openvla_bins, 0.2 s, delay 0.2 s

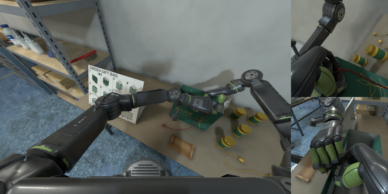R 334 62 520, -26 92 29, -89 -35 30, 15, tips 15 25 124, 15 68 125, 7 43 75, -10 40 66, -22 39 59. L 327 82 516, 66 37 66, -70 -5 72, 3, tips 18 -34 106, 18 -58 108, 6 -45 63, -10 -43 56, -22 -42 51. Base. Head 0 50. Camera 1410, 0 -64 -77

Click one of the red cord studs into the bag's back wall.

127 129 127 128 128 129 39 128 128 128 128 128 128 128 128 128 128 128 128 128 128 128 129 128 129 129 128 128 1 128 128 128 128 129 127 128 128 128 128 128 128 128 128 128 128 128 128 128 128
